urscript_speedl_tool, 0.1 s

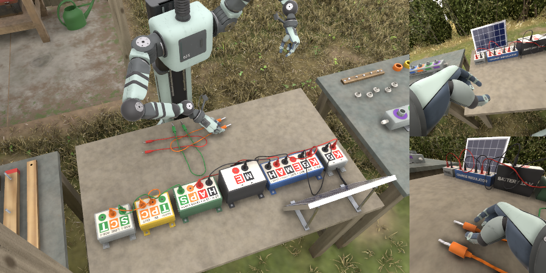R 78 1217 934, 62 71 34, 47 1 -88, 17, tips 12 19 104, 13 60 105, 5 37 62, -9 34 55. L 376 984 1197, -42 84 -35, -65 0 76, 14, tips 13 -21 104, 13 -58 105, 5 -37 62, -8 -34 56. Base. Camera 1238, 0 81 58, 100 0 0

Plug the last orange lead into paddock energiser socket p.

speedl(in_tool([-0.014, -0.004, 0.029, 0.00, 0.00, 0.00]), a=5) # right
rq_move(200) # right
set_thumb([0.000, 0.000, 0.000]) # right
set_index([0.000, 0.000, 0.000]) # right
set_middle([0.000, 0.000, 0.000]) # right
set_ring([0.000, 0.000, 0.000]) # right
speedl(in_tool([0.000, 0.000, 0.000, 0.00, 0.00, 0.00]), a=5) # left
rq_move(210) # left
set_thumb([0.000, 0.000, 0.000]) # left
set_index([0.000, 0.000, 0.000]) # left
set_middle([0.000, 0.000, 0.000]) # left
set_ring([0.000, 0.000, 0.000]) # left
set_base([0.000, 0.000, 0.00])
